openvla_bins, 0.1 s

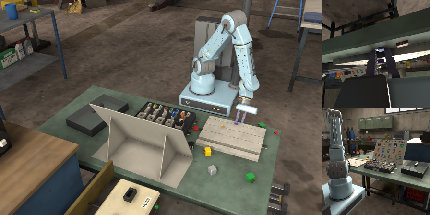R 399 66 1568, -28 96 5, 87 28 -41, 18. Base. Camera 941, -1 -83 -56

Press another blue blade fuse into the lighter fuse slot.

128 121 124 128 128 128 0 128 128 128
